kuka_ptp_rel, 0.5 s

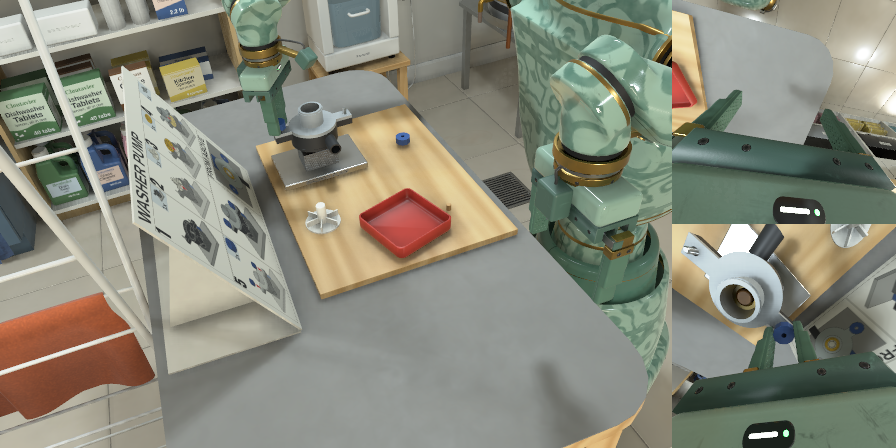R joints 124 20 -113 67 -98 103 -138, 617 -151 123, -1 0 -100, 53 85 0, 26. L joints 154 77 -120 122 154 -127 89, 392 365 169, 0 0 -100, 0 100 0, 110. Torso joints 229. Base. Camera 737 750 658, -16 -74 -66, -94 31 -11

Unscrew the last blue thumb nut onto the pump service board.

R: PTP_REL {A1 0.28, A2 -0.12, A3 -0.54, A4 -0.03, A5 0.62, A6 -0.38, A7 -21.13}
R: GRIP(0.0)
